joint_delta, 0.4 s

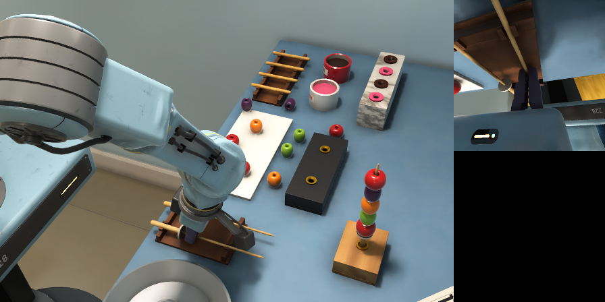R joints 12 58 41 119 -63 46 -127, 422 142 28, -26 0 -97, 1 -100 0, 3. Torso joints 531. Camera 739 -334 740, -33 66 -68, 91 40 -5

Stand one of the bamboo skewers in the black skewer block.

R508478515508511510492498
